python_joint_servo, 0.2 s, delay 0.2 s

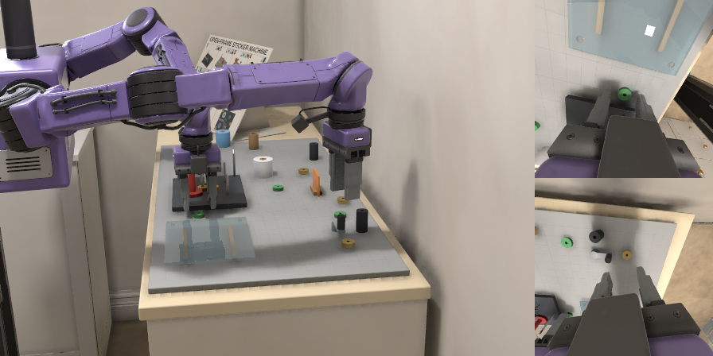R joints 108 40 66 51 -37 -109 34, 637 -390 128, 0 0 -100, 17 -99 0, 46. L joints 115 -16 65 79 -35 -78 12, 389 -165 43, 0 0 -100, -100 3 0, 45. Torso joints 673. Base. Camera 230 -1585 574, 20 93 -32, 98 -22 -2
right.servo_j([1.886, 0.692, 1.151, 0.889, -0.641, -1.898, 0.585])
right.gripper.move(0.046)
left.servo_j([2.011, -0.274, 1.129, 1.378, -0.608, -1.361, 0.207])
left.gripper.move(0.045)
torso.move(0.673)
base.move(0.000, 0.000, 0.000)

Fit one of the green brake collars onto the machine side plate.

right.servo_j([1.887, 0.692, 1.151, 0.890, -0.641, -1.898, 0.586])
left.servo_j([1.987, -0.292, 1.102, 1.376, -0.635, -1.321, 0.202])
